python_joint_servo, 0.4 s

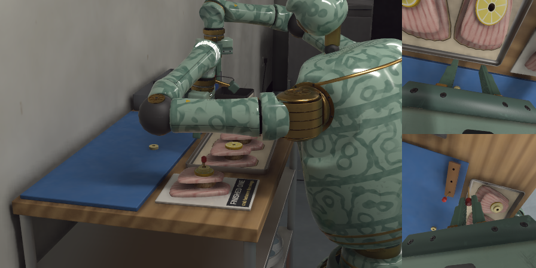R joints 130 28 -97 77 -113 121 51, 604 -163 164, 0 1 -100, -68 -74 -1, 12. L joints 105 32 -72 117 141 -136 -28, 478 114 82, 8 2 -100, -30 95 0, 44. Torso joints 160. Base. Camera -384 1405 601, 52 -79 -32, -84 -55 -1
right.servo_j([2.272, 0.489, -1.685, 1.351, -1.969, 2.113, 0.886])
right.gripper.move(0.012)
left.servo_j([1.828, 0.556, -1.258, 2.039, 2.461, -2.366, -0.483])
left.gripper.move(0.044)
torso.move(0.160)
base.move(0.000, 0.000, 0.000)

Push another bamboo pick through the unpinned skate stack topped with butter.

right.servo_j([2.279, 0.657, -1.546, 1.827, -1.904, 2.146, 1.206])
right.gripper.move(0.009)
left.servo_j([1.751, 0.470, -1.187, 1.557, 2.348, -2.419, -0.865])
left.gripper.move(0.038)
